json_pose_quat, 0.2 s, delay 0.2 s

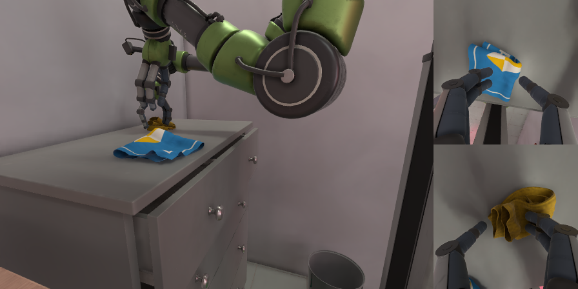R 682 -68 210, 0 1 -100, -20 -98 -1, 65, tips 0 -42 145, 12 41 146, -12 41 146. L 491 125 301, 17 2 -98, 28 -96 3, 45, tips 0 31 146, 12 -30 147, -12 -31 147. Base. Camera 90 542 328, 47 -85 -24, -88 -48 -2
{"right": {"position": [0.682, -0.068, 0.210], "rotation": [0.003, -0.995, 0.103, 0.001], "gripper": 0.065, "thumb": [0.000, -0.042, 0.145], "index": [0.012, 0.041, 0.146], "middle": [-0.012, 0.041, 0.146]}, "left": {"position": [0.491, 0.125, 0.301], "rotation": [0.000, 0.986, 0.140, 0.088], "gripper": 0.045, "thumb": [0.000, 0.031, 0.146], "index": [0.012, -0.030, 0.147], "middle": [-0.012, -0.031, 0.147]}, "base": [0.000, 0.000, 0.000]}

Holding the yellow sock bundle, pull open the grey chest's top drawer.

{"right": {"position": [0.681, -0.068, 0.200]}, "left": {"position": [0.490, 0.125, 0.301]}}
